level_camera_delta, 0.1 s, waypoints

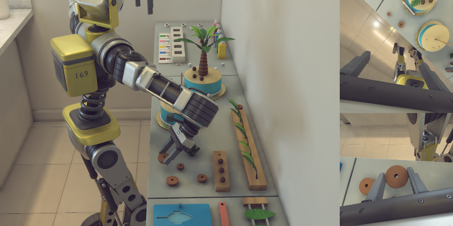R -29 945 1187, -64 74 -21, -31 0 95, 48. L -117 566 1732, 0 100 0, 48 0 -88, 110. Base. Camera 1001, -1 54 84, 100 1 0

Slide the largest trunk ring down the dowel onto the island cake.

R511476537500514500499 L500500500 B500500500
